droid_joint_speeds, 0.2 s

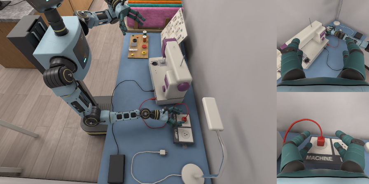R joints 14 21 -12 78 -40 -14 146, 681 -326 96, 98 -10 -14, -8 -99 13, 63, tips 18 -39 131, 19 39 131, -19 39 131, -19 -39 131. L joints 59 48 -19 138 -100 83 -66, 416 88 448, 57 -65 -50, -76 -65 -2, 112, tips 19 66 131, 19 -66 131, -19 -66 131, -19 66 131. Torso joints 670. Base. Camera 429 -621 867, 0 54 -84, 100 -3 -2

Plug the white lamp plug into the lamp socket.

[-0.13, 0.97, -0.66, 0.72, 0.57, -0.78, -0.51, 0.46, 0.000, 0.000, 0.000, 0.000, 0.000, 0.000, 0.000, 0.000, 0.000, 0.000, 0.000, 0.000, -0.01, 0.00, 0.00, -0.01, 0.00, -0.01, -0.01, 0.00, 0.000, 0.000, 0.000, 0.000, 0.000, 0.000, 0.000, 0.000, 0.000, 0.000, 0.000, 0.000, 0.001, 0.000, 0.000, 0.00]
